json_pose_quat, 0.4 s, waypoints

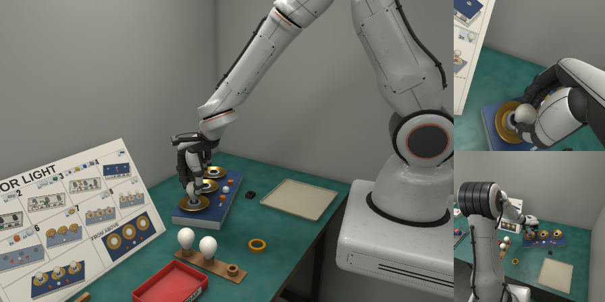R 635 -21 107, 0 0 -100, 81 -59 0, 36, tips 21 35 176, 34 92 178, 9 92 177, -14 57 90, -30 56 82. Base. Camera 151 775 594, 39 -84 -37, -91 -41 -1
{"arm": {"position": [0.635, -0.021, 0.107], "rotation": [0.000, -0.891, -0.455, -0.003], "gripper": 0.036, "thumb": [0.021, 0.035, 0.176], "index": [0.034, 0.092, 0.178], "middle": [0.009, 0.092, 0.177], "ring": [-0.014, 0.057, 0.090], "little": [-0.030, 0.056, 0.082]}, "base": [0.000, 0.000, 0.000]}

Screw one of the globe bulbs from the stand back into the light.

{"arm": {"position": [0.636, -0.022, 0.107], "rotation": [-0.002, -0.996, -0.085, -0.001], "gripper": 0.021, "thumb": [0.023, 0.054, 0.172], "index": [0.032, 0.082, 0.175], "middle": [0.009, 0.083, 0.174], "ring": [-0.014, 0.058, 0.084], "little": [-0.030, 0.058, 0.076]}}
